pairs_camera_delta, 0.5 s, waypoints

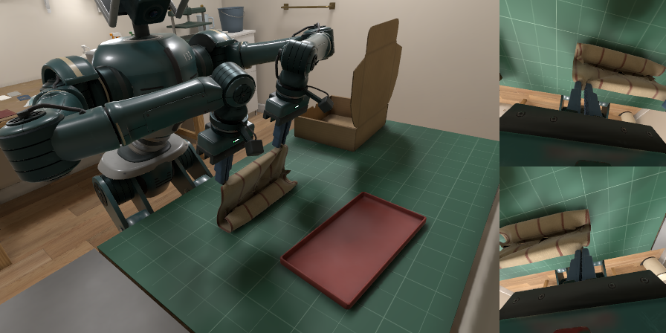R -58 20 681, -14 76 64, -66 41 -63, 2. L 72 -63 795, -13 77 62, -67 39 -63, 8. Base. Camera 468, -6 -87 -49

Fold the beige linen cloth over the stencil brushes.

R: position x=+49 y=+51 z=-17 rotation rx=+9.4 ry=-5.9 rz=+8.9 grip=-2 | L: position x=+52 y=+54 z=-19 rotation rx=+9.2 ry=-5.7 rz=+9.0 grip=+1 | base forward=+0 left=+0 turn_left=+0.0
